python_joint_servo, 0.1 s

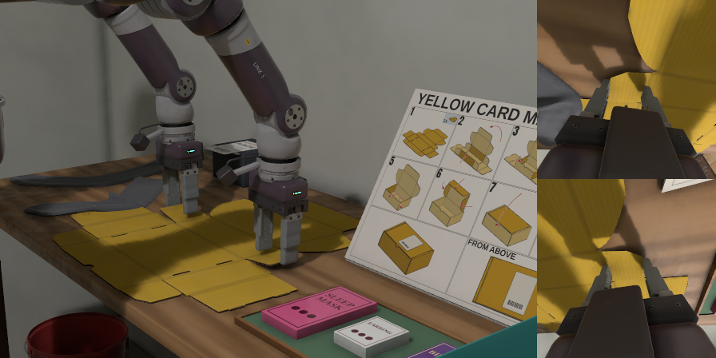R joints -7 74 13 55 5 37 2, 563 -118 24, 0 5 -100, 1 -100 -5, 58. L joints 2 75 9 60 5 35 -5, 564 192 24, 0 -5 -100, 0 -100 5, 58. Torso joints 804. Base. Camera -161 -1139 475, 55 79 -26, 82 -57 -1
right.servo_j([-0.117, 1.295, 0.229, 0.968, 0.085, 0.646, 0.040])
right.gripper.move(0.058)
left.servo_j([0.029, 1.313, 0.154, 1.056, 0.087, 0.616, -0.095])
left.gripper.move(0.058)
torso.move(0.804)
base.move(0.000, 0.000, 0.000)

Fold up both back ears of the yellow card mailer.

right.servo_j([-0.124, 1.254, 0.232, 0.994, 0.119, 0.659, 0.021])
right.gripper.move(0.055)
left.servo_j([0.018, 1.265, 0.162, 1.092, 0.118, 0.620, -0.110])
left.gripper.move(0.055)
